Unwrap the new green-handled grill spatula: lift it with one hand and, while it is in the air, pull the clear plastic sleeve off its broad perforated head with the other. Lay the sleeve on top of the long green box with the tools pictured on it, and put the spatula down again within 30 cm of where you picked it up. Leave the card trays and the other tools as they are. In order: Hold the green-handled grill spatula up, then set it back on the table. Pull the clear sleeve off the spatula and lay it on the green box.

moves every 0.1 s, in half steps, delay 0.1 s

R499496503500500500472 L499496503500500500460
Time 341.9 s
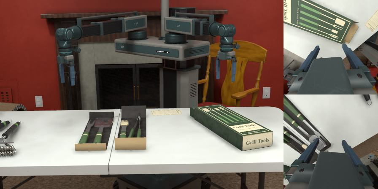C515 R405613729500600500430500571080e416550752 L604613730500600500430500572080e594550754

R502496499498498501500 L494496502499500503460
R503496493496496501500 L482496503501498504460
R507496485491494504500 L463496503500494510500
R512496475485490506500 L441494502501492516470
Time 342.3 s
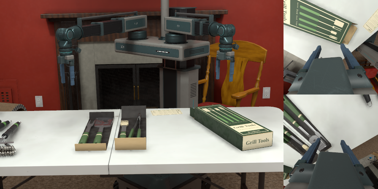C515 R406613727499600498428501570063e416550752 L602613730497600500430498571060e593550754

R519492460480484509500 L418492501500490522500
R524490450475480510500 L400490499501488526500
R528486446472478512500 L390484499502486530500
R530480445469478512500 L389480494501484533500
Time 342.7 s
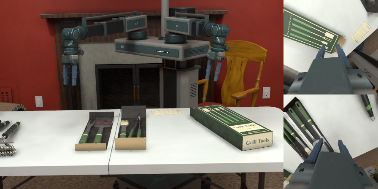C515 R410612718494598482420506560052e422550752 L583612730481598500425485565038e587550754

R535476444469478512500 L389476494501484533500
R537474445472478512500 L389472491501484533500
R541470447472478512500 L390468489501486533500
R544466448471478510500 L393464486501486533500
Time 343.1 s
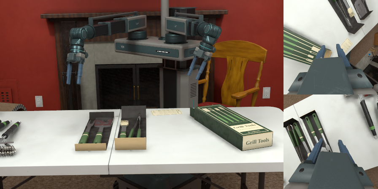C515 R418607706490591461411509544052e431550754 L559607728458591498424467556038e579550754

R548462450469478512500 L396460487501484533500
R551460450470476513500 L399458485501484533500
R554458455472476512500 L403454482501484533500
R555456457471478510500 L406452480501486533500
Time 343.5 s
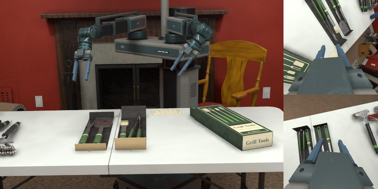C515 R428600694491580440404508526052e440550756 L537599724439579493428448547038e571550754

R559452459471478510500 L408450479500486532500
R561450462471478510500 L412446478500484532500
R558452467474480511500 L423448480502486530500
R551458475477482509500 L435454484501488526500
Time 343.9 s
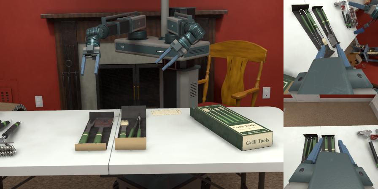C515 R439592686495567426401505511052e449550757 L520591720425565488436434540038e564550753

R539466483483488507500 L455464487501492519500
R526476492488492504500 L471474493499494513500
R515484497494496502500 L486484497
L494492502499498503500
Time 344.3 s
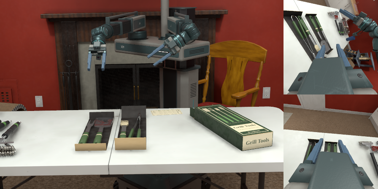C515 R448586681500556417400500500052e454550758 L509584716417553483444424535038e559550753

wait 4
L501496504
hold
L501496504
L501496504
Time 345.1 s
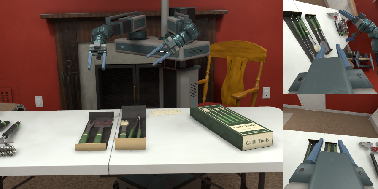C515 R449585681500556417400500500052e454550758 L509583717417553482445424534038e559550753

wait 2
R501498504 L499498503
R501504504e498506501 L499504503e500506500
R499512503e498516501 L499512503e500516500
R499520503e498526501 L499522503e500526500
R499528503e498534501 L499530503e500534500
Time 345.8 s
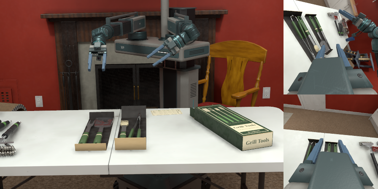C515 R449587681500556417400500500052e454551758 L509585717417553482445424534038e559551753

R499536503e500540500 L499538503e500540500
R499544503e499544498 L501544504e500544500
R499552503e499544496 L501552504e497544499
R501552502e499544496 L499552503e497544499
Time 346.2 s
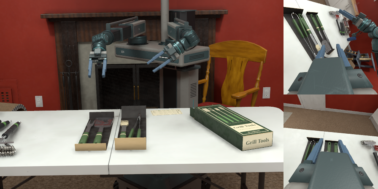C515 R449595681500556417400500500052e454560758 L509593717417553482444424534038e559560753

R502550503e501544497 L499550503e499544498
R501548504e499544498 L499548503e499544498
R499546503e498544501 L499546503e500544500
R499546503e497544499 L499546503e500544500
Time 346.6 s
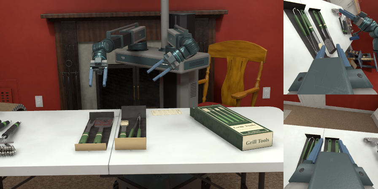C515 R449605681500558418400500500052e454570757 L509603717418554483443425534038e558570753

R499544503e498544501 L501546504e500544500
R499544503e498544501 L501546504e500544500
R499546503e499544498 L501546502e502544499
R499546503e499544498 L501546502e501544497
